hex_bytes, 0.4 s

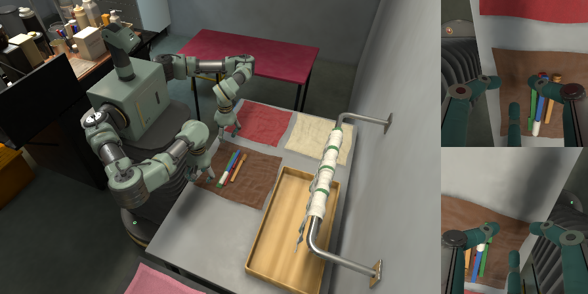R -112 888 677, 0 100 0, -80 0 60, 49, tips 0 -33 147, 28 16 147, -29 16 147. L -13 896 905, 0 100 0, 100 0 10, 44, tips 0 30 147, 26 -15 147, -26 -15 147. Base. Camera 1769, -3 73 68, 100 4 0

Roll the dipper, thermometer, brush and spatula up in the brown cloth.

7398EA8A27FD805B1FAA380080E8007F18008018008008008337648A87FF7FF5D2B05800800800800800800800800800800800800
